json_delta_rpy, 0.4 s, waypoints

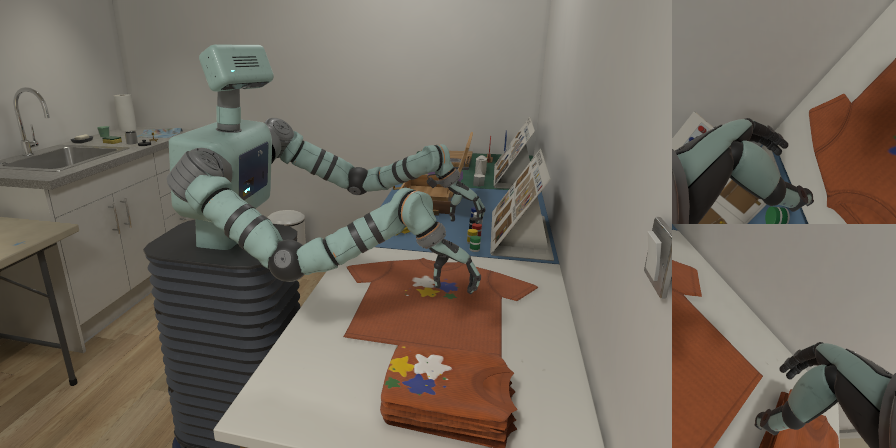R 662 -216 164, 0 0 -100, 100 -1 0, 56, tips 13 5 105, 18 74 106, 3 74 105. L 664 219 163, 0 0 -100, -100 1 0, 57, tips 13 -5 105, 18 -74 106, 4 -74 105. Base. Camera 707 -1239 690, -27 90 -35, 96 28 -3

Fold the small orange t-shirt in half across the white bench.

{"right": {"position": {"x": -0.4, "y": 0.3, "z": -90.7}, "grip": 0.71, "thumb": {"thumb_x": 0.1, "thumb_y": -0.3, "thumb_z": 0.0}, "index": {"index_x": 0.0, "index_y": -0.3, "index_z": 0.0}, "middle": {"middle_x": 0.0, "middle_y": -0.4, "middle_z": 0.0}}, "left": {"position": {"x": 0.0, "y": 0.6, "z": -90.6}, "rotation": {"roll": 0.1, "pitch": 0.1, "yaw": 0.0}, "thumb": {"thumb_x": 0.1, "thumb_y": 0.3, "thumb_z": 0.0}, "index": {"index_x": 0.0, "index_y": -0.7, "index_z": 0.0}, "middle": {"middle_x": 0.0, "middle_y": -0.2, "middle_z": 0.0}}}
